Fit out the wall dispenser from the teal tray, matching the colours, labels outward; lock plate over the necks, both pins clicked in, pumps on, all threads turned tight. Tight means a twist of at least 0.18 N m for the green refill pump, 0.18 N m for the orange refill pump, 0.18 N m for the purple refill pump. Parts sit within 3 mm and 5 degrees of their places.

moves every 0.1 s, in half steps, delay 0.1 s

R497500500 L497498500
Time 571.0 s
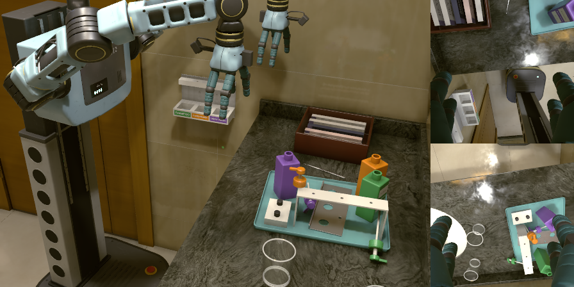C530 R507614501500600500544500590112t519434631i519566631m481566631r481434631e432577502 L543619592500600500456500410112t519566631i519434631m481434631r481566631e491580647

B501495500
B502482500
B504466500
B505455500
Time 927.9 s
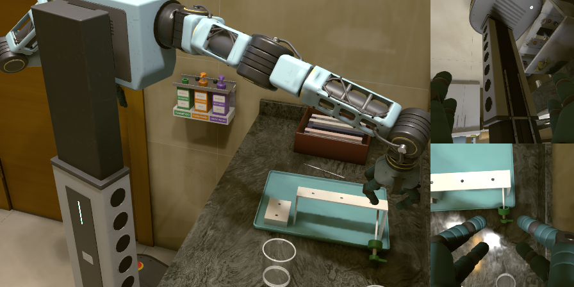C530 R592652462512591539595500470034t519475631i519525631m481525631r481475631e524586482 L406680626506583444599488493112t519566631i519434631m481434631r481566631e339632615

R499566501e501562501 L499568501e500558500
R499568501e501564501 L499570501e500560500
R499562501e500564500 L499566501e500560500
R499558501e500560500 L499560501e500560500
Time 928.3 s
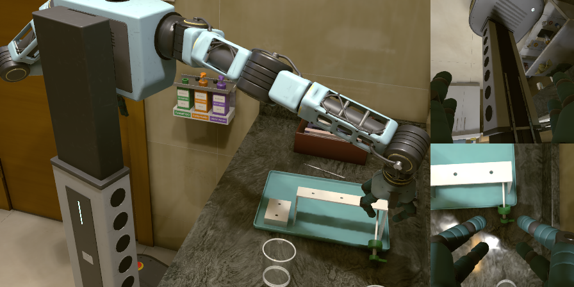C530 R592662462512591540595500470034t519475631i519525631m481525631r481475631e524595482 L406690626506583444599488493112t519566631i519434631m481434631r481566631e339641615

R499556501e500560500 L499558501e500560500
R499558501e500560500 L499560501e500560500
R499556501e500560500 L499558501e500560500
R499556501e500560500 L499558501e500560500
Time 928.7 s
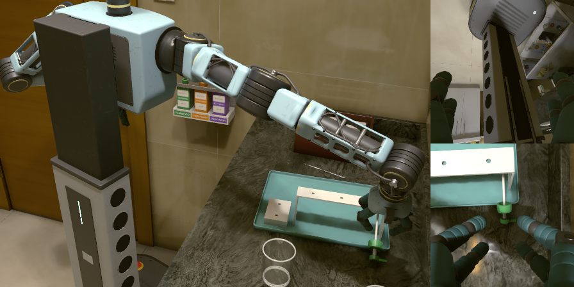C530 R592671462512591540595500470034t519475631i519525631m481525631r481475631e524605482 L406699626506583444599488493112t519566631i519434631m481434631r481566631e339650615

R499556501e500558500 L499558501e500560500
R499558501e500560500 L499560501e500560500
R499554501e500558500 L499556501e500560500
R499544501e499552499 L499546501e500558500
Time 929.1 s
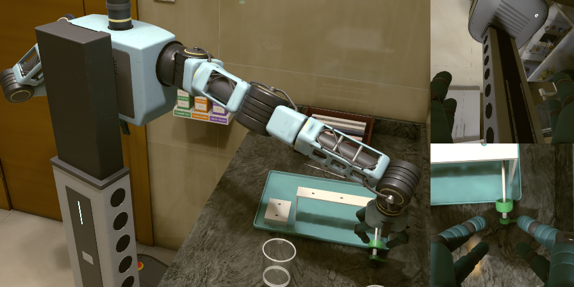C530 R592679461512591539595500470034t519475631i519525631m481525631r481475631e524614482 L406707626506583444599488493112t519566631i519434631m481434631r481566631e339659615

R499528501 L499530501e500542500
hold
hold
hold
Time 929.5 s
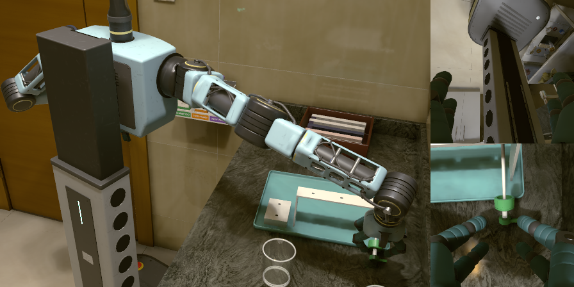C530 R593684461512591539595500470034t519475631i519525631m481525631r481475631e524618482 L406712626506583444599488493112t519566631i519434631m481434631r481566631e339664615

hold
R499500501500502500500t500491500i500509500m500509500r500491500
Rt500483500i500517500m500517500r500483500
hold
Rt500491500e497508497
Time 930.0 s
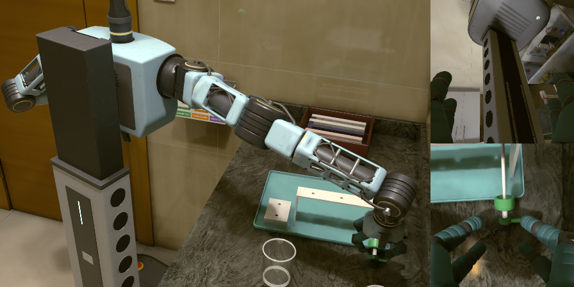C530 R592684461512591539595500469060t519461631i519537631m481537631r481463631e524618482 L406712626506583444599488493112t519566631i519434631m481434631r481566631e339664615

Ri500505500
R500502503
R507518513497498500500
R512536522496494501500
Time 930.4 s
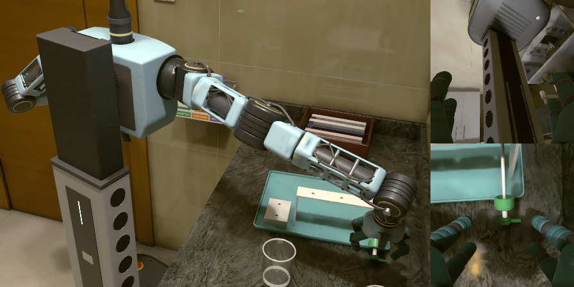C530 R593684462512591539595500469067t519458631i519542631m481541631r481459631e523619482 L406712626506583444599488493112t519566631i519434631m481434631r481566631e339665615

R515550527
R515554527497494500500
R510552526
R508546523
